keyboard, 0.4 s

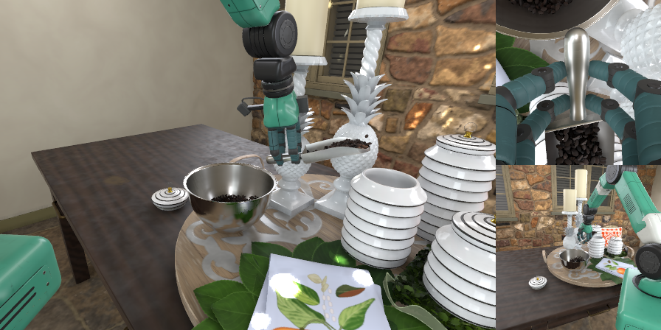R 98 209 579, 24 95 21, 21 -26 94, 15, tips 18 -16 146, 18 15 146, -18 12 146, -18 -14 146. Camera 449, 1 37 93, 100 -3 0

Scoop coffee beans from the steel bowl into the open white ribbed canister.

> d5 s1 x15
